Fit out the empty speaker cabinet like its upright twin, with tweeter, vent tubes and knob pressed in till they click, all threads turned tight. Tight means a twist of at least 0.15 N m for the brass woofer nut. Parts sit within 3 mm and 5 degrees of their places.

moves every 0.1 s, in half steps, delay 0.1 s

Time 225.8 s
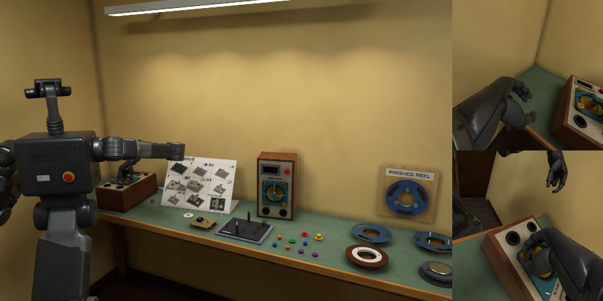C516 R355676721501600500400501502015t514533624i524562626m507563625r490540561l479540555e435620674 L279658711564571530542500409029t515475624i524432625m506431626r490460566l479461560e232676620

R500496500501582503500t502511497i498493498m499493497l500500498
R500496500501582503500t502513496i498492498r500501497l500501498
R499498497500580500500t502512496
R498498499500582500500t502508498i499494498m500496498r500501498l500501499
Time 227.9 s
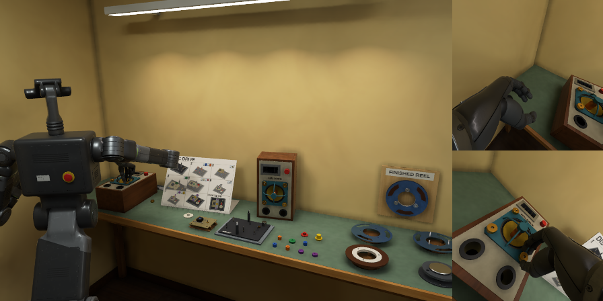C516 R354674721500600500515500599019t514530624i524563626m506563625r490543556l478542551e428630677 L279658711564571530542500409029t515475624i524432625m506431626r490460566l479461560e232676620

R503498497500396500500
R501500496499402502500t501497500i499503500m501503501r500498507l501498506e543450465
R500500500499410502500r500499504l501499503
R501498503499420502500l500500503
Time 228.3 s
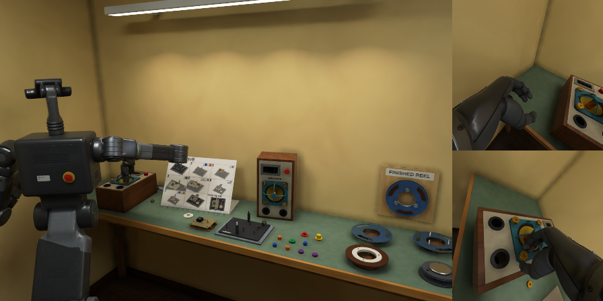C516 R355674721501600500438501579027t515526624i524568626m506568625r490541561l478540555e441618668 L280658711564571530542500409029t515475624i524432625m506431626r490460566l479461560e232676620

R501500503500424500500r500500502l500500502
R501498503500424500500r500499503
R499498502500422500500r500500502
R497498501500416500500r500500502l501500501
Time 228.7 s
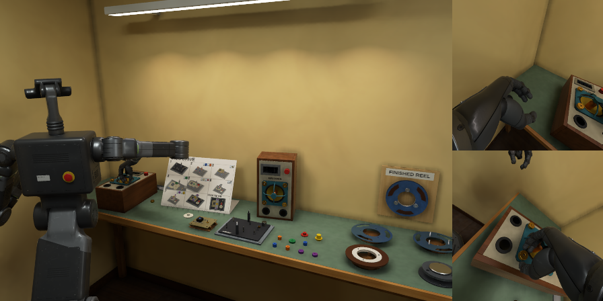C516 R355674721501600500408501540028t515525624i523568626m507568626r490540564l478540558e440616669 L279658711564571530542500409029t515475624i524432625m506431626r490460566l479461560e232676620

R498500499500404500500
R498500499500394500500
R496498500500388500500l500499501e431508564
R496498500500386500500
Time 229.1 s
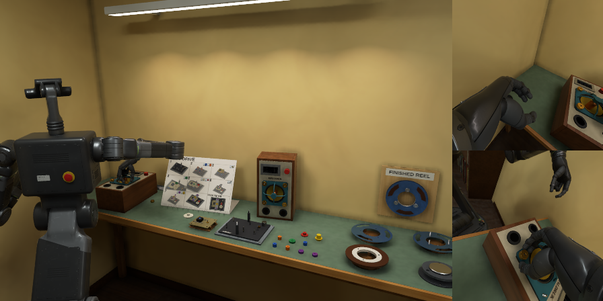C516 R355674721500600500407500464028t515525624i523568626m507568626r490540566l479540559e428619681 L279658711564571530542500409029t515475624i524432625m506431626r490460566l479461560e232676620

R498498499501386498500e416490565
R498498499501402498500t500503501i500495500m500495500
R498500499501448498500t500509501i500494500
R501504498499484497500t500505500i500494500m500494500
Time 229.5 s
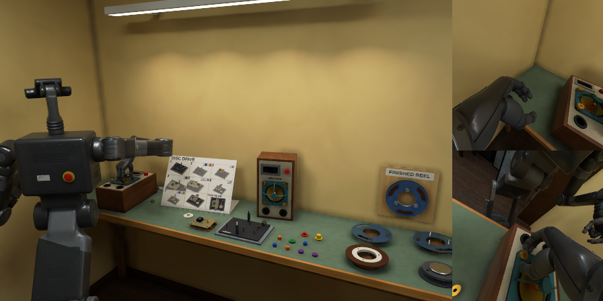C516 R354674722499600500455500411025t515526625i524566626m507566626r490540566l478539560e414618691 L279658711564571530542500409029t515475624i524432625m506431626r490460566l479461560e232676620

R503504497501498498500t500506500i500500499m500495500
R503504499t500503499i500497499m500498499
R502504501500502500500t501508497i499494498m500496498r500500498l501501498
R502502501500520500500t501514495i499491498m499494497r500500497
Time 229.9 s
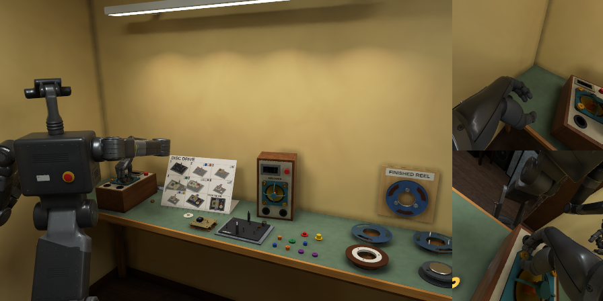C516 R354675721500600500457500410017t515532625i524565625m507563626r490540566l478539560e414619691 L279658711564571530542500409029t515475624i524432625m506431626r490460566l479461560e232676620

R503500499500558500500t501514495m499493497l501501497e543498476
R503500499500588500500i499491498r500500497
R503500499500602500500r500500497l501500498
R503498499502604501500l500500498e576494439
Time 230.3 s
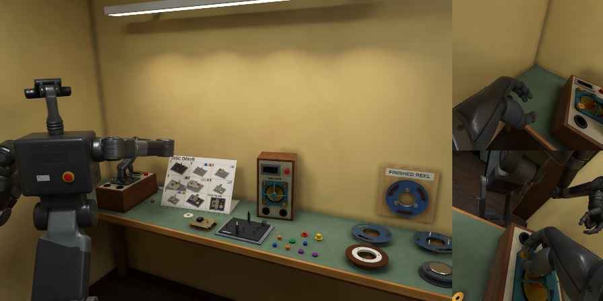C516 R355675721500600500428500431014t515534624i524563625m506562625r490540563l479540557e422618686 L279659711564571530542500409029t515475624i524432625m506431626r490460566l479461560e232676620

R503498499502602501500r500500497l500500498
R501498498501600503500
R500498500501592503500t502512496r500501497l500501498
R500498500501584503500
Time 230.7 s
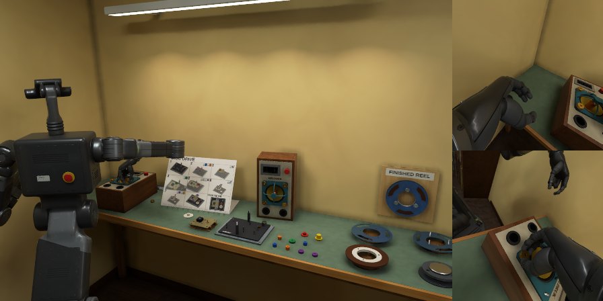C516 R355675721501600500400501498013t514534624i525563626m506562625r490540560l479540554e436617674 L279658711564571530542500409029t515475624i524432625m506431626r490460566l479461560e232676620

R498498499500578500500
R498498499500578500500t502509497i498493497m500495498r500501498l500501498
R498498499500576500500
R498500499500580500500i498493498r500501499
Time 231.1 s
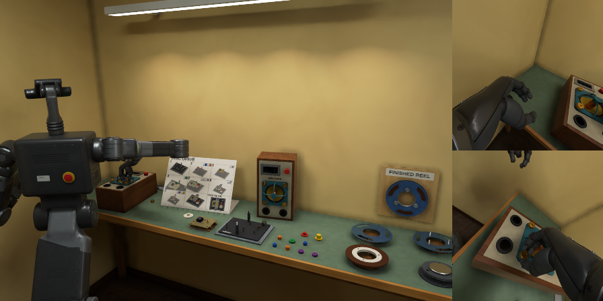C516 R355675721500600500416501554014t515534624i525563625m506561625r490541557l478541552e441615668 L279658711564571530542500409029t515475624i524432625m506431626r490460566l479461560e232676620

R498498499500584500500t502512497i498492498r500502499
R498498499500592500500t502513496i498491498
R497498501500598500500
R497498501502604501500t502513496
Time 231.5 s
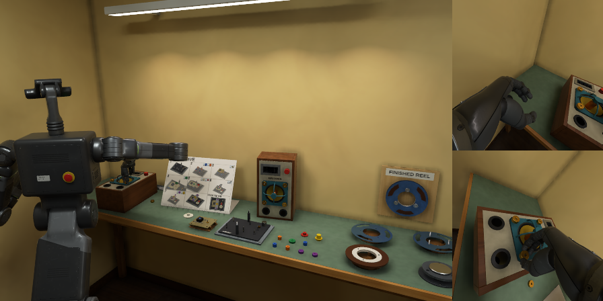C516 R355675720500600499462501592014t515534624i524563625m506561625r490543556l478542551e438620670 L279658711564571530542500409029t515475624i524432625m506431626r490460566l479461560e232676620

R497498501502606501500e424540559
R497498501500578500500
R499498502501538498500
hold
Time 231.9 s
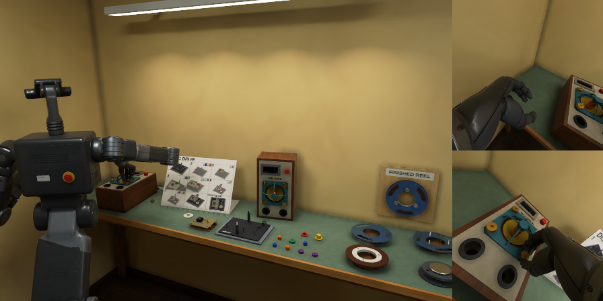C516 R354675720499600500532500595014t514533624i524562625m506561625r490543556l478542551e424629681 L279658711564571530542500409029t515475624i524432625m506431626r490460566l479461560e232676620

hold
R501496503498500499500t502510497i498495498m500497499
R499494502498498499500t500503499i499498499m500499499
R499492502500484500500t500499500i500501500m500501500
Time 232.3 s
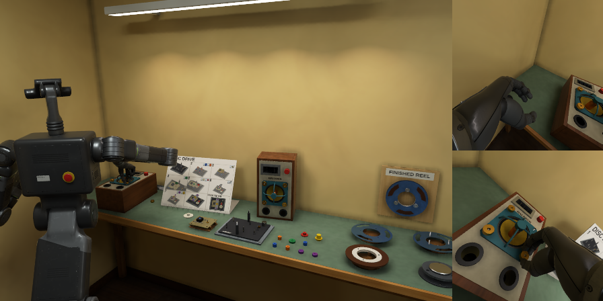C516 R354675721500600500533500594014t514533624i524562625m506561625r490543556l478542551e424629681 L279658711564571530542500409029t515475624i524432625m506431626r490460566l479461560e232676620

R502492501500464500500t500499500m500502500
R503494499500432500500t500499500i501502500m500502500
R503498499500406500500t500498500i500503500m500503500 L501498498
R503498499500396500500t500495500i500505500m500504500r500499502l500499501e565454445
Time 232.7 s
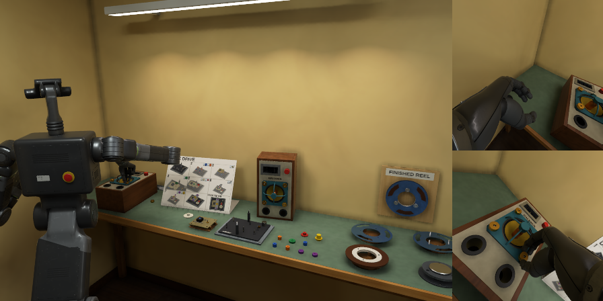C516 R354674721500600500507500600018t514531624i524563625m505563625r490543556l478542551e430626677 L279658711564571530542500409029t515475624i524432625m506431626r490460566l479461560e232676620

R503500499500398500500t500495500m500504500r500498504l501498503e550448459
R500500500500406500500m501503501r500497505l501497504
R499498502499416502500t501499500r500498506l501499505
R499498502499422502500r500500504
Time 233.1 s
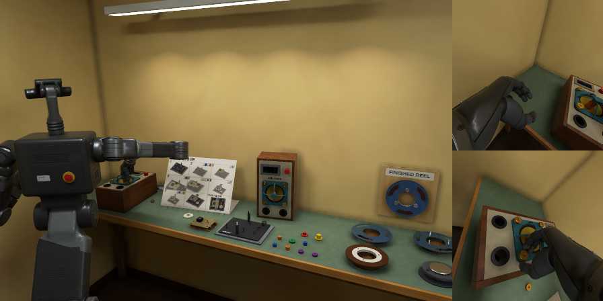C516 R355675721501600500439501579027t514526624i524568625m506567625r490541559l478540554e440616669 L280658711564571530542500409029t515475624i524432625m506431626r490460566l479461560e232676620

R501498503499426502500r500500504l500499503
R499500502500426500500l500500502
R499498502502424501500l500500502
R498498499500418500500r500500502e472500534
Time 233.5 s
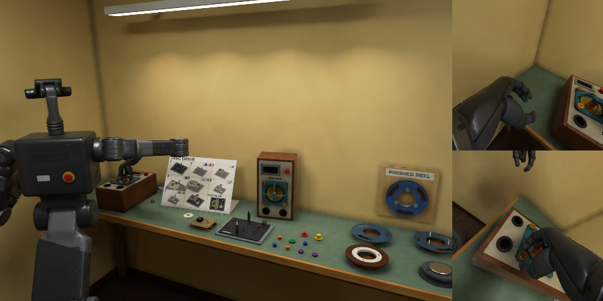C516 R355674721501600500406501535028t515526624i524568625m506568626r490540564l479539558e440614670 L279658711564571530542500409029t515475624i524432625m506431626r490460566l479461560e232676620

R498500499500412500500
R497498501500404500500
R498498499500396500500e432512562
R496498500501390498500
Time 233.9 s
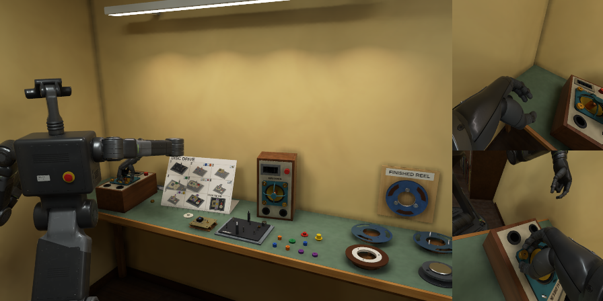C516 R355674721500600500404500473028t515526624i524568625m506568626r490540566l478539559e432616678 L279658711564571530542500409029t515475624i524432625m506431626r490460566l479461560e232676620

R496498500501386498500e414498564
R496500499501402498500t500504500i499495500m500495500
R499500497501446498500
R501504498t500504500i500495500m500494500
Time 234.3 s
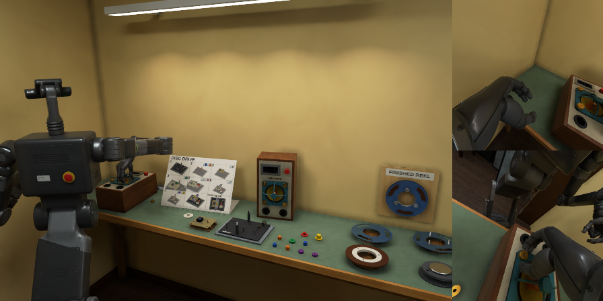C516 R354674722499600500451500413026t515526624i524567625m506567626r490540566l478539559e416616691 L279659711564571530542500409029t515475624i524432625m506431626r490460566l479461560e232676620

R504504500t500504500i500499500m500495500
R504504500m500499500
R503502499500502500500t500504500
R503502499500520500500t500501499i500497499m500497498
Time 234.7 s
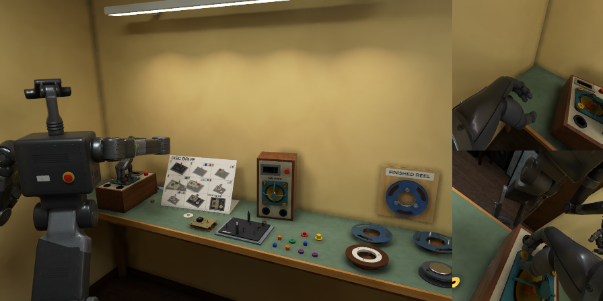C516 R354675721500600500457500410018t515531624i524565626m506562626r490540566l478539559e414616692 L279658711564571530542500409029t515475624i524432625m506431626r490460566l479461560e232676620

R503502499500556500500t500507498i499494499m500493498r500500498l500500499e545500472
R503500499500588500500t501512496i499491498m499491497r500500497l501500497
R504498500500604500500t502514496m499491497
R504498500500604500500r500500497e576490439
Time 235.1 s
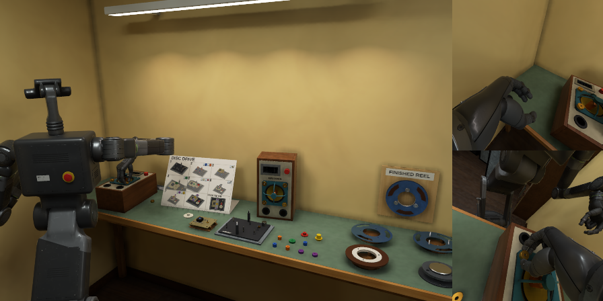C516 R354675721500600500428500431015t515533624i524563626m506562626r490540565l479539558e422617687 L279658711564571530542500409029t515475624i524432625m506431626r490460566l479461560e232676620

R503498499502604501500r500500497l501500498
R503498499501600503500l500500498
R501498498501590503500r500500497l500500498
R501498498501582503500i498492497l500500498
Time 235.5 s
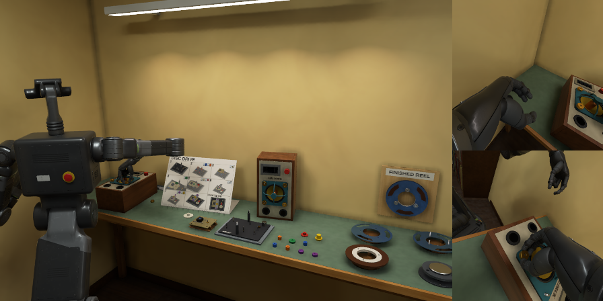C516 R355676721501600500400501498014t515533624i524563626m506561626r491540561l479539555e436615675 L279658711564571530542500409029t515475624i524432625m506431626r490460566l479461560e232676620

R501498498500578500500r499500497l500501498
R499498497500574500500t502511496m500493497l500501498
R499498497500574500500t502513496m500492497r500501498
R499498497499576502500l500501499
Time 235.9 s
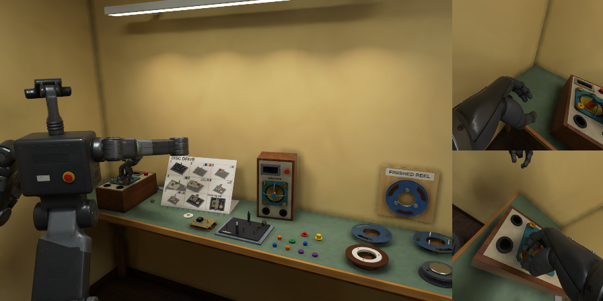C516 R355676721501600500418501558014t515533624i524563625m506561625r490540558l479540552e441613669 L279658711564571530542500409029t515475624i524432625m506431626r490460566l479461560e232676620

R499498497500582500500r500501499l500501499
R496498499500586500500r499501499
R496498499502596501500
R496498499502602501500
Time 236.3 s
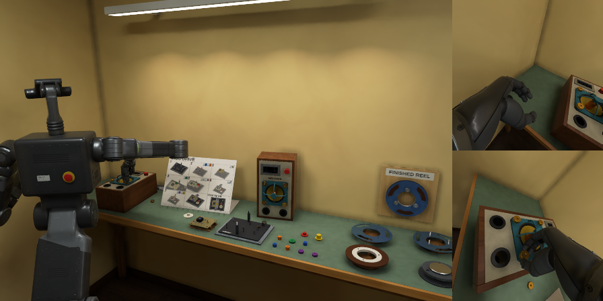C516 R355676721500600499457501590014t515533624i523563625m506561625r490541557l478541551e439617670 L279658711564571530542500409029t515475624i524432625m506431626r490460566l479461560e232676620

R496498500500602500500m500493497r500502499e428538561
R496498500498586499500
R497496501501550498500
hold
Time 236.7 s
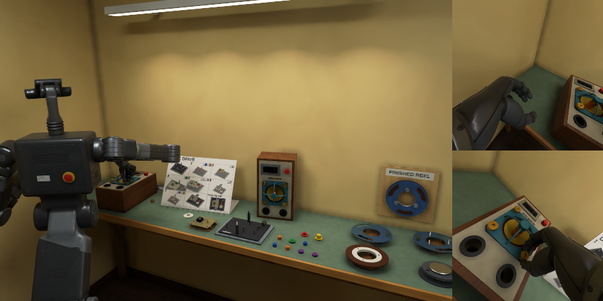C516 R355676721499600500526500597014t514532624i523563625m506560625r490543556l478541551e426625681 L279658711564571530542500409029t515475624i524432625m506431626r490460566l479461560e232676620

hold
R497496501498500499500t503512496i499494498m500494497
R497492501498498499500t501505499i500498500m500498499
R497492501500486500500t500499500i500501500m500501500
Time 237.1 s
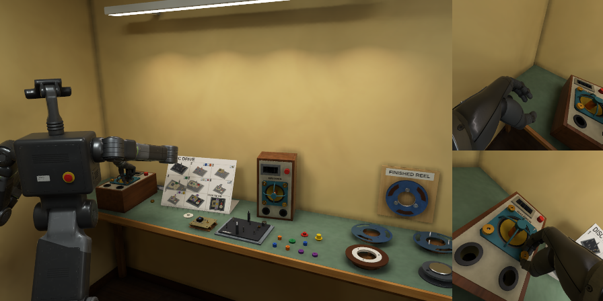C516 R355675721500600500533500594014t514532624i523562625m506560625r490543556l478541551e424626682 L279658711564571530542500409029t515475624i524432625m506431626r490460566l479461560e232676620

R497490501500466500500t500499500i500501500m500501500
R500494500500432500500t500499500i500502500m500502500
R503498499500404500500t500499500i500503500m500502500e570460443
R503500497500396500500t500496500i500505500m500505500
